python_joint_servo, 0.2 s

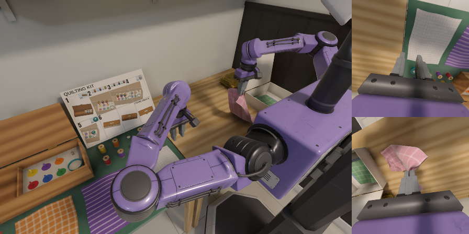R joints 116 46 81 121 -35 -109 117, 393 -122 220, 0 0 -100, 15 99 0, 2. L joints 152 83 40 137 -40 -113 89, 347 287 180, 0 0 -100, -1 100 0, 29. Torso joints 692. Base. Camera -65 541 717, 64 -38 -67, -53 -85 -2
right.servo_j([2.026, 0.809, 1.415, 2.116, -0.604, -1.895, 2.036])
right.gripper.move(0.002)
left.servo_j([2.647, 1.442, 0.694, 2.393, -0.698, -1.978, 1.556])
left.gripper.move(0.029)
torso.move(0.692)
base.move(0.000, 0.000, 0.000)

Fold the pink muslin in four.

right.servo_j([2.111, 0.803, 1.424, 2.072, -0.469, -1.969, 2.044])
right.gripper.move(0.000)
left.servo_j([2.646, 1.442, 0.694, 2.393, -0.699, -1.977, 1.555])
